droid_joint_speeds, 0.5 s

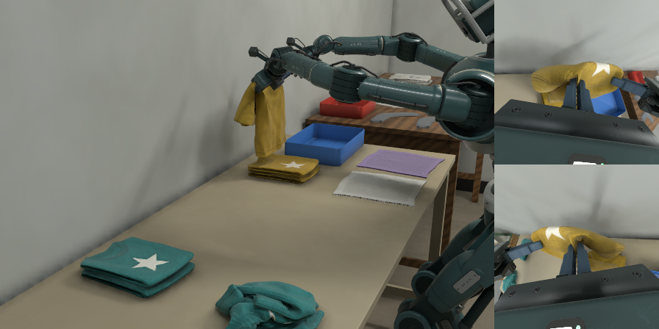R joints 105 26 -104 61 -60 37 10, 715 -88 311, 60 56 -57, 41 -83 -38, 5. L joints 100 21 -92 59 102 -41 22, 715 40 311, 61 -55 -57, -40 -83 38, 4. Torso joints 355. Base. Camera -100 1839 676, 41 -86 -30, -90 -43 0

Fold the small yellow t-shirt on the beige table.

[-0.24, -0.14, 0.24, -0.46, 0.08, -0.06, -0.54, 1.00, -0.17, -0.31, 0.15, -0.52, 0.01, 0.17, -0.43, 1.00, 0.001, 0.000, 0.000, 0.000]
